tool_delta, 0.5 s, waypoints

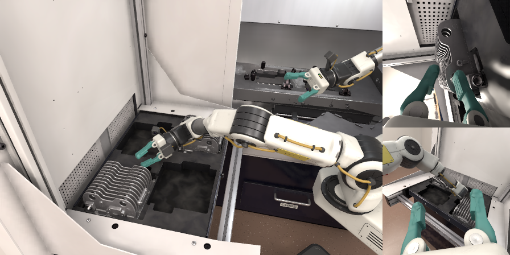R 318 407 763, -94 9 -33, -34 -42 84, 72. L -156 620 669, -80 26 -53, 36 93 -9, 23. Camera 1564, 0 59 81, 100 0 0

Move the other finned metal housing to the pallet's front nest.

R500500500500500500500 L489507515500500500500
